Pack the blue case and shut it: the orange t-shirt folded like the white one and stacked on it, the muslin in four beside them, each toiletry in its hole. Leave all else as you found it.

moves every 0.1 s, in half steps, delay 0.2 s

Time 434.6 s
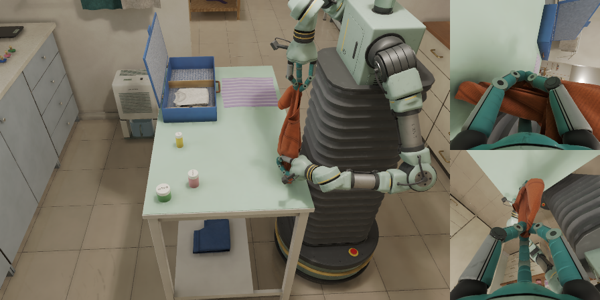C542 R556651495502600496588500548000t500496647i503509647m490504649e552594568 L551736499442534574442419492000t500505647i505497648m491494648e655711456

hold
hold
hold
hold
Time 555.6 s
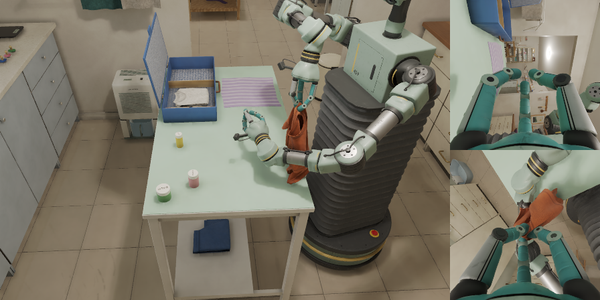C542 R560676504482593469585531543001t500500645i497513643m488502649e558626592 L521719550468492595455414477016t500516647i514492647m487492646e603705470

hold
hold
hold
hold
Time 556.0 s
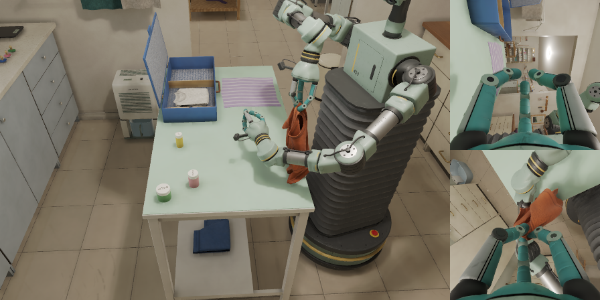C542 R560676504482593469585531543001t500500645i497513643m488502649e558626592 L521719550468492594455414477016t500516647i514492647m487492646e603705470

hold
hold
hold
hold
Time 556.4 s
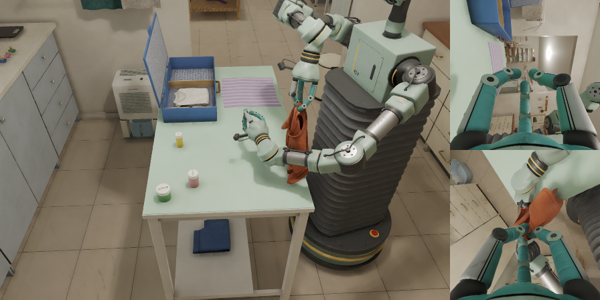C542 R560676504482593469585531543001t500500645i497513643m488502649e558626592 L521719550468492594455414477016t500516647i514492647m487492646e603705470

hold
hold
hold
hold
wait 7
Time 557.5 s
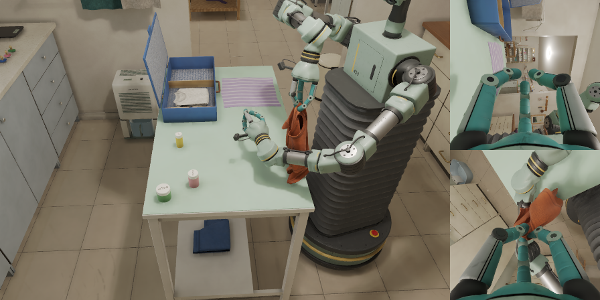C542 R560676504482593469585531543001t500500645i496513643m488502649e558626592 L521719550468492594455414477016t500516647i514492647m487492646e603705470

hold
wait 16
R502496504 L502496489
R503494502 L501496475498500499500
R505492503 L502496459498498499500
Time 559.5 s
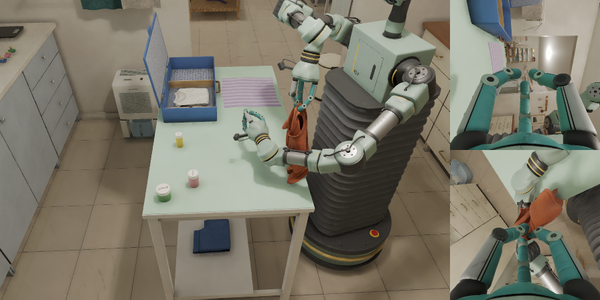C542 R560676504482593469585531543001t500500645i496513643m488502649e558626592 L521719550468492594455414477016t500516647i514492647m487492646e603705470

R505490503 L504496453496498500500
R506490506 L504498448
R506490506 L503496446496498500500
R505488508 L503498443497496498500
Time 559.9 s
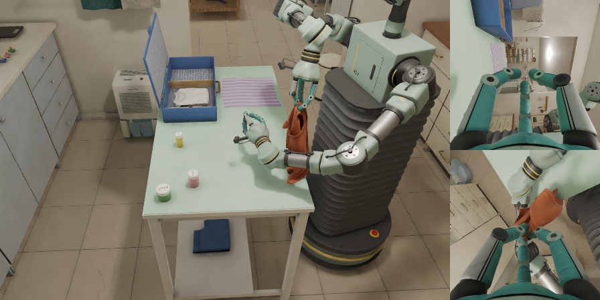C542 R560676504482593469585531543001t500500645i496513643m488502649e559626592 L521719544468493594454414478016t500516647i514492647m487492646e605703468

R506488506 L503496438
R506488506 L505498435497496498500
R506488506 L506496430496496500500
R506488506 L506496430496496500500
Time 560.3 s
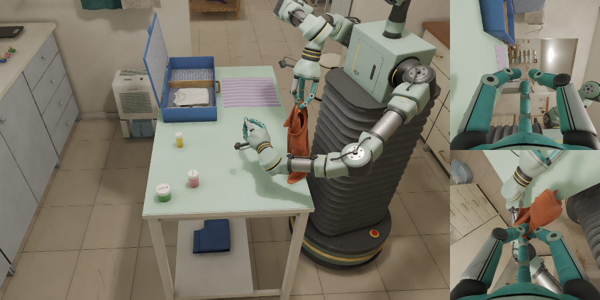C542 R561674505482593469585531543001t500500645i496513643m488502649e559625592 L521719535466495594454414479016t500516647i514492647m487492646e607701464

R507486507 L505496428496496500500
R507486507 L506496426497496498500
R507486507 L508496423497494498500
R506486509 L509496421495494497500e509480482
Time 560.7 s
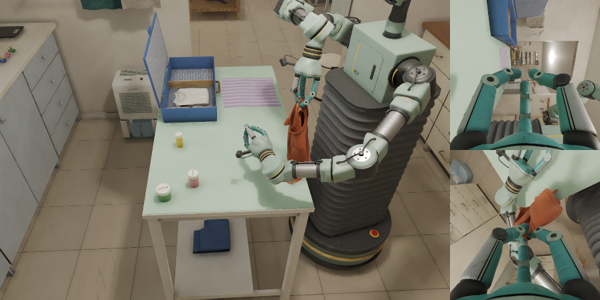C542 R561673505482593469585531543001t500500645i496513643m488502649e559624592 L521719523464497593454413480016t500516647i514492647m487492646e610699460

R506486509 L510496419494494499500e509478482
R506486509 L515496415492494497500
R506486509 L523498411490492496500
R507486507 L531496404489492495500
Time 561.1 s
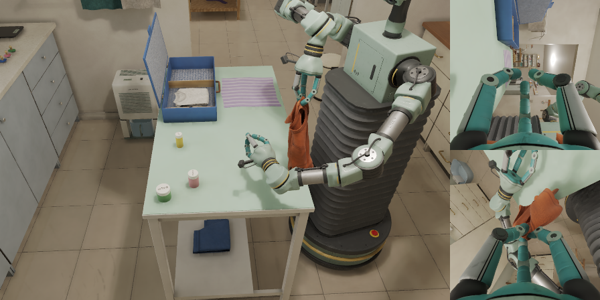C542 R562671506482593469585531543001t500500645i496513643m488502649e560623593 L522719509461500592454414480016t500516647i514492647m487492646e613696456

R509486508 L541496401490490494500
R509486508 L548496400490490494500
R508484510 L554494402492490495500
R508484510 L560494408492492495500
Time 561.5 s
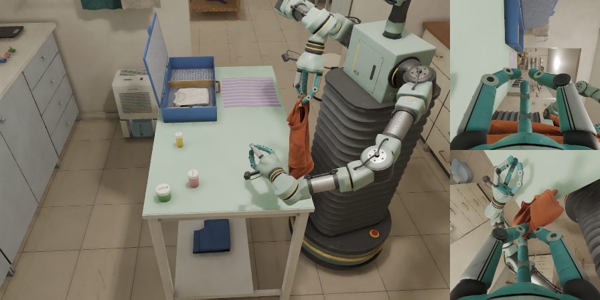C542 R563669506482593469585531543001t500500645i496513643m488502649e560622594 L526719494457506590453414483016t500516647i514492647m487492646e618693450

R508484510 L564494413489492495500
R508486510 L566494424489492495500e556472464
R508486510 L568496436489492495500
R508486510 L567496452492492495500
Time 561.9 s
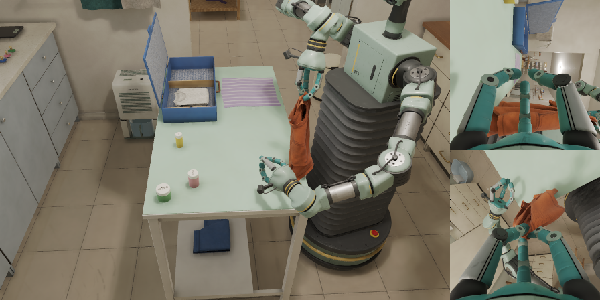C542 R564668507482593469585531543001t500500645i496513643m488502649e560620594 L535719477452512587451414484016t500516647i514492647m487492646e628689443

R508486510 L568496467492490495500
R508486510 L567496483490488494500
R510484511 L567496495490486494500
R510484511 L566494504491484492500
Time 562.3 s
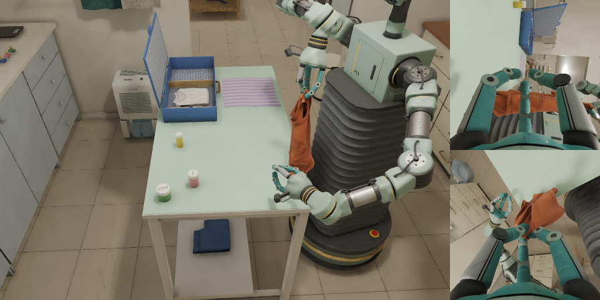C542 R565666508482593469585531543001t500500645i496513643m488502649e561619595 L545719468448518584449415487016t500516647i514492647m487492646e640685437

R510486511 L568494507491482492500
R508488510 L572494509493480493500
R506488509 L575494509493480493500
R505488510 L575496509493482493500
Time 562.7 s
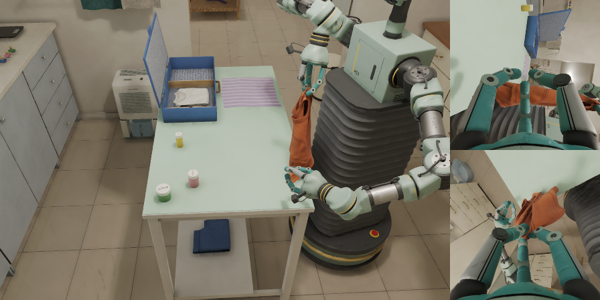C542 R566664509482593469585531543001t500500645i496513643m488502649e561618596 L555719466442525578447416487016t500516647i514492647m487492646e655680432

R504490509 L573496508493484493500
R501492510 L572496509493484493500
R499492509 L569496510494484494500
R499492509 L566496508493486496500
